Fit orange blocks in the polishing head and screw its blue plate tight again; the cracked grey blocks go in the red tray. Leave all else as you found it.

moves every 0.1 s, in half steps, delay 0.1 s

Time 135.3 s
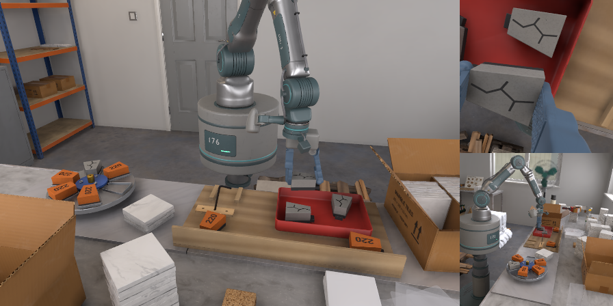C525 R545620450499600500401499515066e527477503

hold
hold
hold
hold
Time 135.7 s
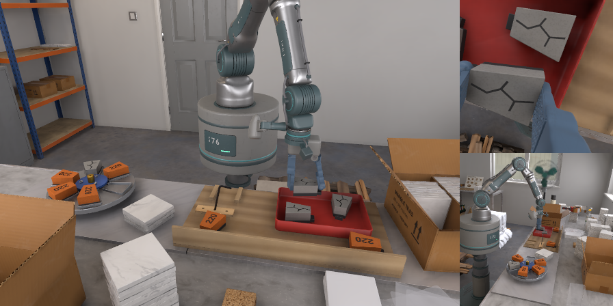C525 R545621450500600500401500516066e528478502

hold
hold
R497496503
hold
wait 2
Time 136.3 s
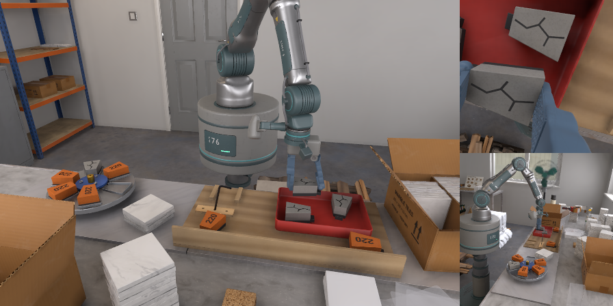C525 R545621450500600500401500516066e528478502

R493496519501502498500
R489496532
R490496530498502499500
hold
hold
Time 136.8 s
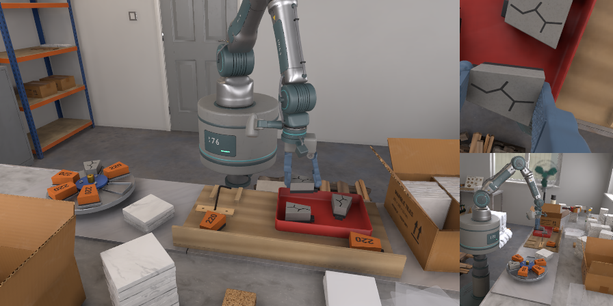C525 R544621454500600499402500517066e527476504

hold
hold
R497510503
R499528504
